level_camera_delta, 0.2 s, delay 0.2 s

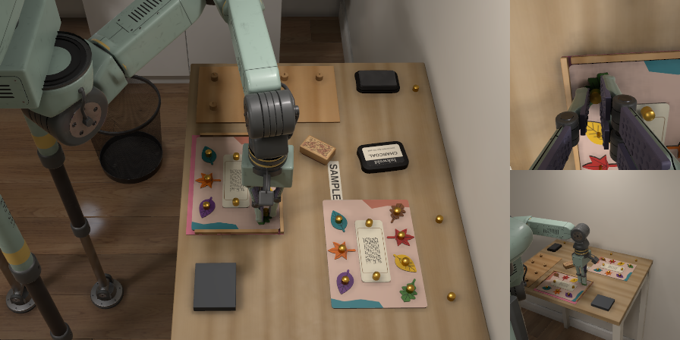R 23 990 686, 0 100 0, -100 0 5, 10. Base. Camera 1016, 0 79 61, 100 0 0

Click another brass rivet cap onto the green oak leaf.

R500511500500500500490 B500500500
